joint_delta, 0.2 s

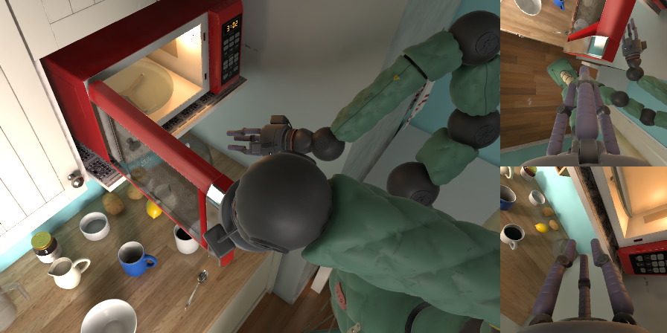R joints 9 -32 37 133 -138 44 -134, 436 -369 483, 79 -49 -38, 32 -20 93, 28. L joints -25 22 -13 76 7 89 25, 477 19 727, 3 -48 -88, 0 -88 48, 30. Torso joints 484. Camera 536 302 1190, -14 -63 -77, -99 14 6

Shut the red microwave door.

R523491582520448542575500 L564553511462604437426470
